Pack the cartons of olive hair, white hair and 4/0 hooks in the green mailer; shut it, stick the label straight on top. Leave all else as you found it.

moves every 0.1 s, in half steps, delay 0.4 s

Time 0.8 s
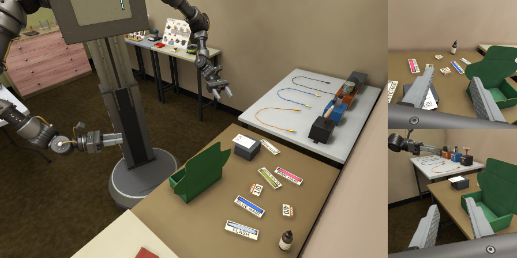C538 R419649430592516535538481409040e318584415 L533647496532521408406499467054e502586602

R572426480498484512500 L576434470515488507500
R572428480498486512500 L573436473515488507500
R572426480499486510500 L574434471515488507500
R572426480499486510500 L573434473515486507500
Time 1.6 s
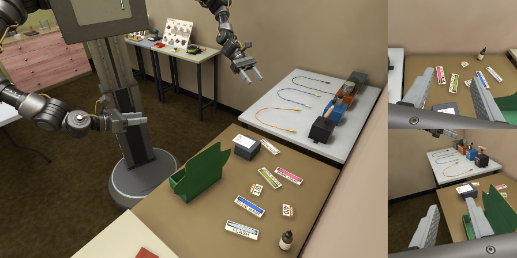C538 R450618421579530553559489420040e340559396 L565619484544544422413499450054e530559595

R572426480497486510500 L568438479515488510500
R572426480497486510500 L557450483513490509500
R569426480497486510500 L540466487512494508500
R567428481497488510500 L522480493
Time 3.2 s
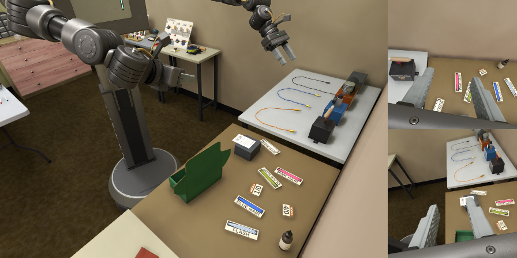C538 R491575409554547570579500439040e397527407 L592595475548564440422500437054e543546578

hold
hold
hold
B501500498
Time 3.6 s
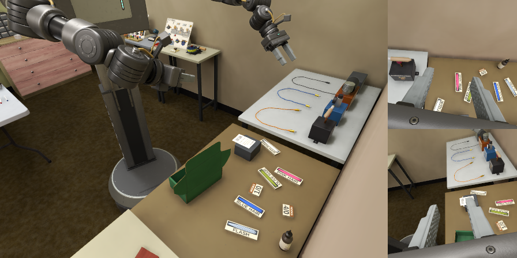C538 R491575409554547570579500439040e397527407 L592596475548564440422500437054e543546578

B505500488
B512500470
R496502492 L499500492 B519499452
L497502485 B523499443
B523499445
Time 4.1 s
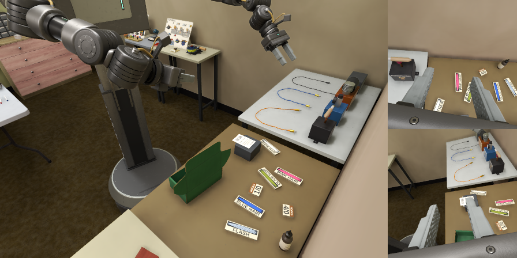C538 R491575409554547570579500439040e397527407 L592596475548564440422500438054e543546578

B519499455
B512500472
R502492517 L500496516
R507492517 L504496518
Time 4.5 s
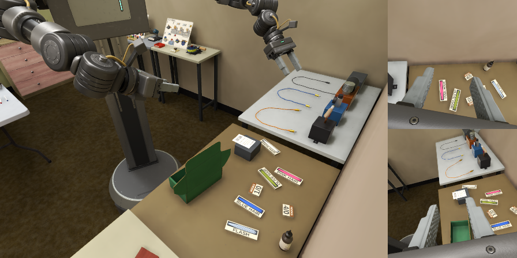C538 R478575392562547563571500430040e384527401 L587596445540564434415500448054e551547552

hold
hold
R496504491
hold
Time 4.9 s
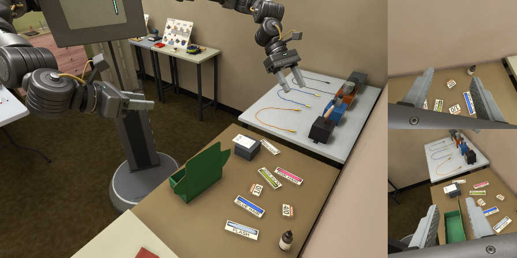C538 R467576378567547557565500424040e375527397 L580596421534564432411500455054e555547532

hold
hold
hold
hold
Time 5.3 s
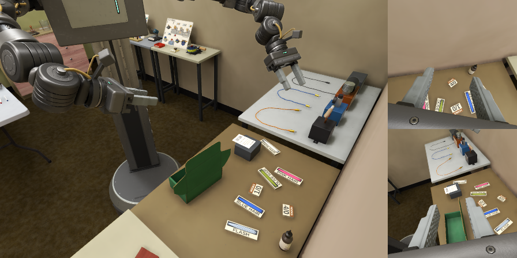C538 R468575380567547557565500424040e376527397 L581596423534564431411500455054e555546534

hold
R497504496 L499502497
R498508499e500508500 L498508499e500508500
R499514502e500516500 L499516502e500516500
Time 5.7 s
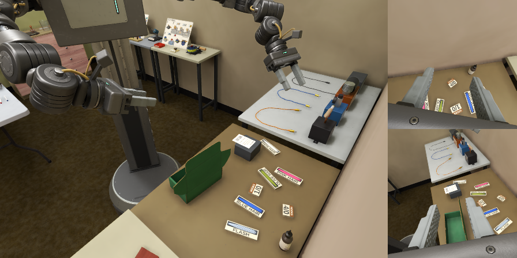C538 R468575380567547557565500424040e375527397 L581596423534564431411500455054e555547534

R501522503e500524500 L499522502e500524500
R500528500e500530500 L500528500e500530500
R500536500e500536500 L500534500e500536500
R498540499e500540500 L500540500e500540500
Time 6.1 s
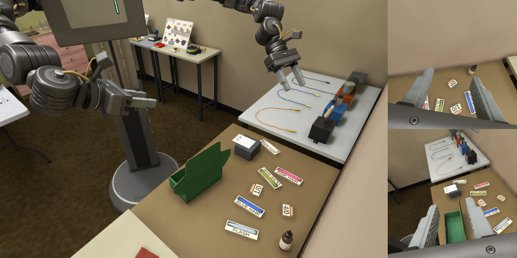C538 R468576379567547557565500424040e376528397 L581596423534564431411500455054e555547534

R498546499e500546500 L500546500e500544500
R500552500e502550501 L500552500e498550499
R500552500e502550501 L500552500e498548499
R500546500e502546501 L500548500e500546500
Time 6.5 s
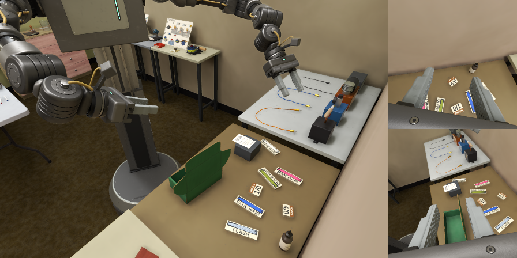C538 R468582379567547557565500424040e376534397 L581603423534564431411500455054e555553534

R500546500e500546500 L499546502e500546500
R499544502e500544500 L497544501e500546500
R499542502e500542500 L498542499e500542500
R500538500e498540499 L500538500e500540500
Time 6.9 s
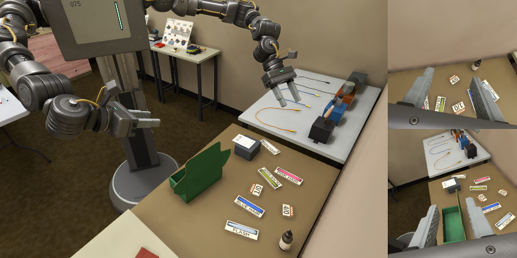C538 R468593379567547557565500424040e376544397 L581613423534564431411500455054e554563534

R498542499e500542500 L500540500e500542500
R498544499e500544500 L499544502e500544500
R500542500e500542500 L500542500e500542500
R500540500e500540500 L500540500e500540500
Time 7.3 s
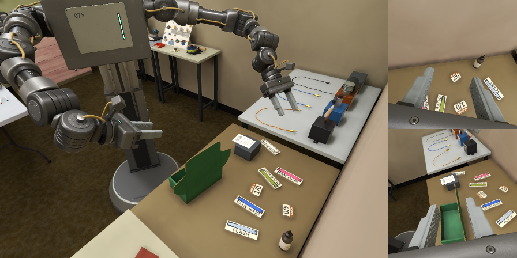C538 R468602379567547557565500424040e376554397 L581623423534564431411500455054e554573534

R500538500e500540500 L500538500e500540500
R499540502e500540500 L499540502e500540500
R499540502e500540500 L500538500e500540500
R500540500e500540500 L498540499e500540500
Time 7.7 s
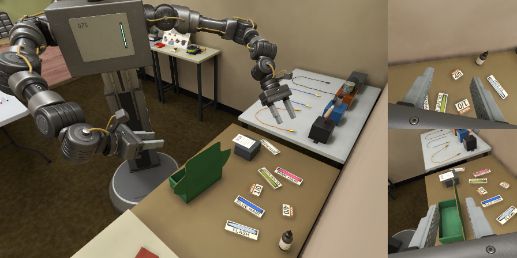C538 R468611379567547557565500424040e376563397 L581632423534564431411500455054e554582534

R500536500e500538500 L498536499e500538500
R498540499e500540500 L500540500e500540500
R498538499e498540499 L500538500e500540500
R500542500e500542500 L499542502e500542500
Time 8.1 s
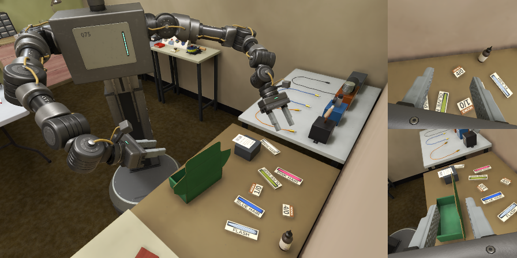C538 R468620379567547557565500424040e376571397 L581640423534564431411500455054e554590534

R500540500e500540500 L500540500e500540500
R499538502e500538500 L500538500e500538500
R500536500e500538500 L500536500e500538500
R500538500e500540500 L499538502e500538500
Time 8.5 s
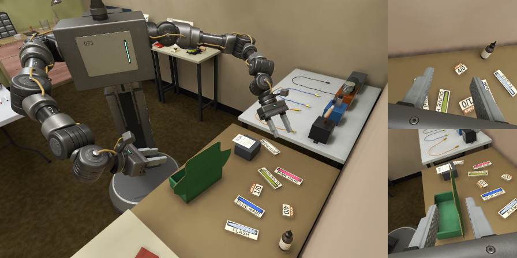C538 R468628379567547557565500424040e376580397 L581649423534564431411500455054e554599533

R498542499e500542500 L497542501e500542500
R500542500e500542500 L498540499e500542500
R500542500e500542500 L500542500e500542500
R499540502e500540500 L500540500e500540500
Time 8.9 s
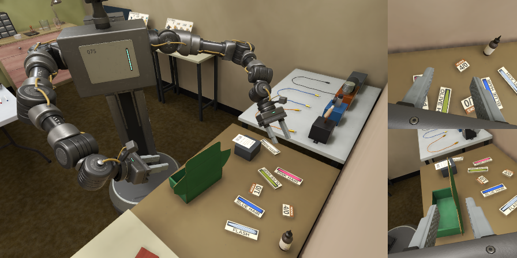C538 R468635379567547557565500424040e376588397 L581656423534564431411500455054e554607534

R499538502e500540500 L500540500e500540500
R500542500e500542500 L500542500e500544500
R498544499e500544500 L500542500e500544500
R498544499e500544500 L500544500e500544500
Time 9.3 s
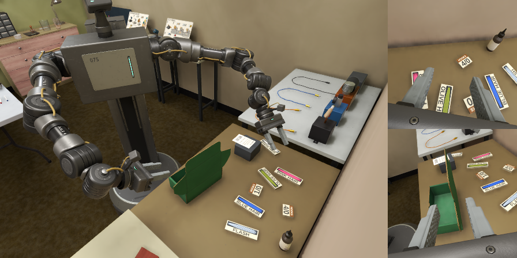C538 R468645379567547557565500424040e376597397 L581666423534564431411500455054e554616534

R500540500e500542500 L500540500e500542500
R500542500e500542500 L499542502e500542500
R500540500e500540500 L497540501e500540500
R500538500e500538500 L498538499e500538500
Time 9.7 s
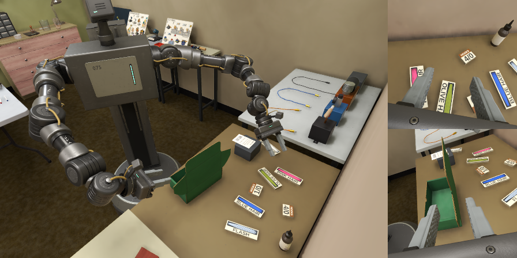C538 R468654379567547557565500424040e376606397 L581675423534564431411500455054e554625534

R500536500e500536500 L500536500e500538500
R499536502e500536500 L500536500e500536500
R499534502e498536499 L500534500e500536500
R500528500e496532498 L500528500e503534499
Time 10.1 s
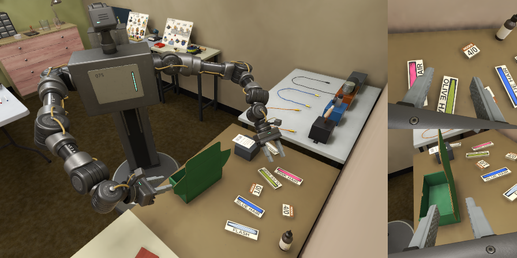C538 R468662379567547557565500424040e376614397 L581682423534564431411500455054e554633534

R498520499e498526499 L500520500e502526501
R498514499e498516499 L500512500e502516501
hold
hold
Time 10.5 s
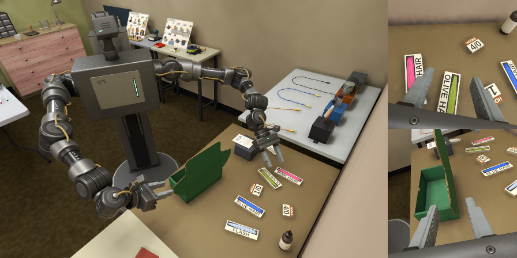C538 R468671380567547557565500424040e376622397 L581691423534564431411500455054e554641534

L497502501
hold
L500502500
hold
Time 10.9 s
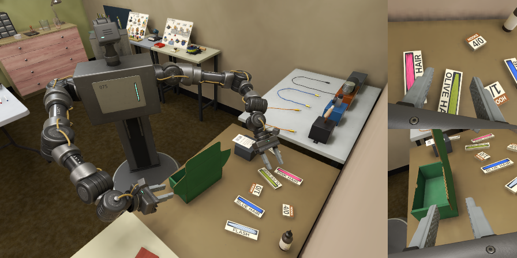C538 R468674379567547557565500424040e375626397 L581694423534564431411500455054e555645534

L501510494
L500524487
R500502500 L502544479
L505558471500500500496
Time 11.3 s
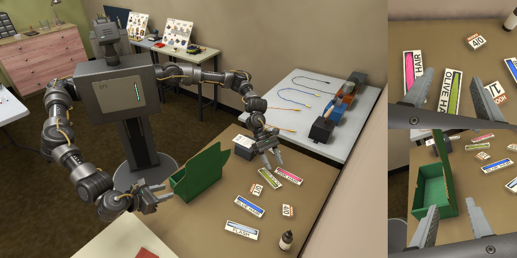C538 R468674379567547557565500424040e375626397 L581694423534564431411500455054e555645534

L504560472
L502556480500500500496
L501546489
L500538496500500500496
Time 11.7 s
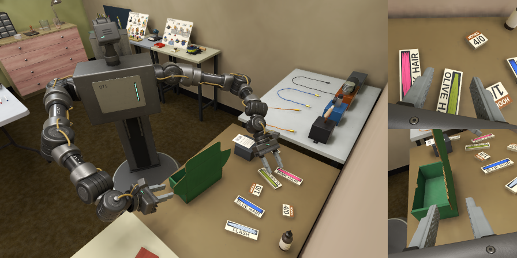C538 R468674379567547557565500424040e375626397 L581699420534564431411500455054e553650531

L501524498
L500512500500500500496
L499502502500498500496
L499500502500498500496
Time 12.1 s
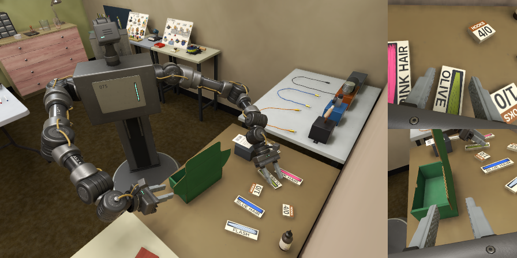C538 R468674379567547557565500424040e375626397 L582711416534564431411500455050e550660526

L500500500500500500496
L500500500500500500496
hold
L500500500500500500496
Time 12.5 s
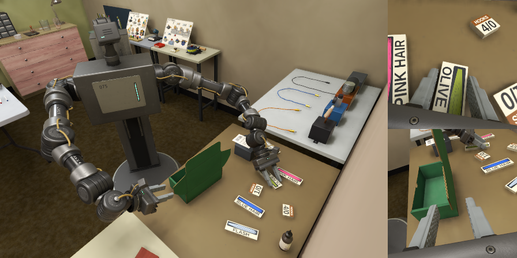C538 R468674379567547557565500424040e375626397 L582714415534564432411500455042e550662526

L500500500500500500496
L500488500500500500505
L500466500
L497442501501502498500
L492426502503504499500
L483416507504510502500
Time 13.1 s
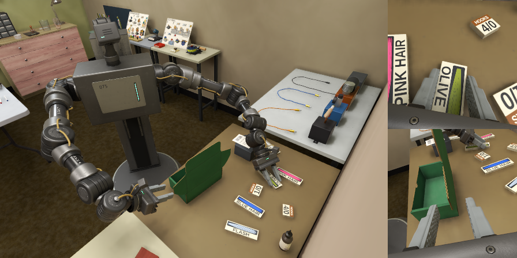C538 R468674379567547557565500424040e375626397 L582714416534564432411500455039e550662526

L468412512508520502500
L455412521510526503500
L450410525510530503500
L442410532511534501500
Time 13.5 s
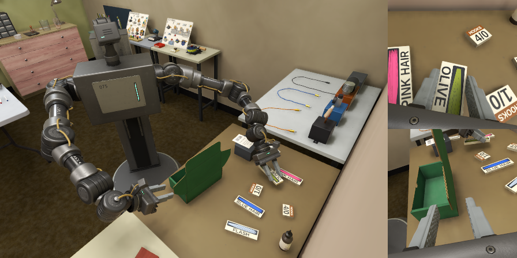C538 R468674379567547557565500424040e375626397 L581704416534565432410501456039e552656526

L435414540512536502500
L429426548510538503500
L427438556508538502500
L422460560506538501500e486352563
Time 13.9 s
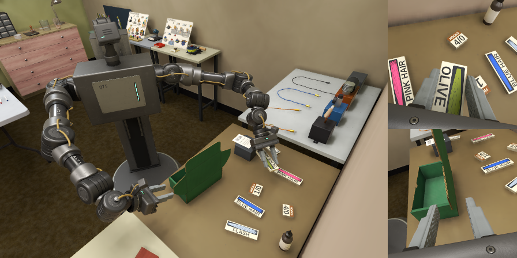C538 R468674379567547557565500424040e375626397 L573685419522569431404501471039e556642529

L421482566504536502500e473346563
L422504572500536504500
L427526576496532507500
L425544575494530506500
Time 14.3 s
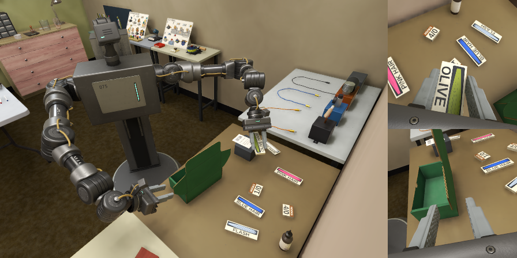C538 R468674379567547557565500424040e375626397 L559670429504574432400502497039e557625537

L417552564494532506500
L411552543497534505500
L402548513500536504500
L399540481501536503500
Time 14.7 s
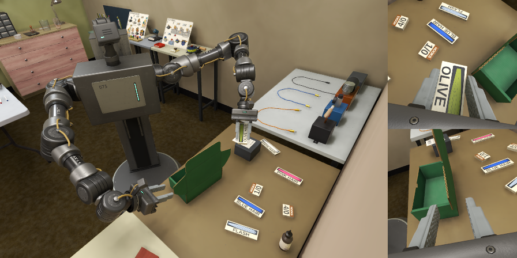C538 R468674379567547557565500424040e375626397 L545668441489574434402501518039e551600549

L403530452503536499500
L411520434504532497500
L423510424503528495500
L431506417503524495500e504662366
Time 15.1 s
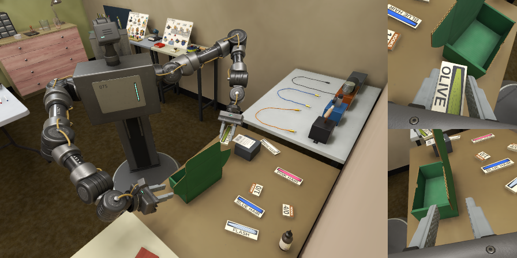C538 R468674379567547557565500424040e375626397 L525680453468572438410498544039e550600552

L435502415504522493500e490620347
L438506417504520493500e482574354
L444524427503516495500e474556377
L454540443502512496500
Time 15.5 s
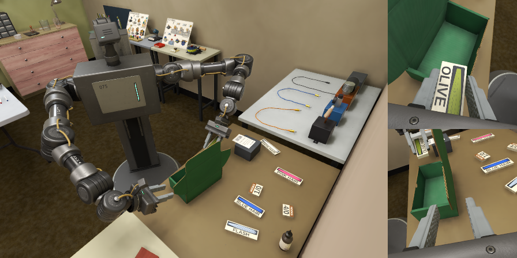C538 R468674379567547557565500424040e375626397 L506685440456573448423498564039e557629535

L467546464
L481540481
L492522493
hold
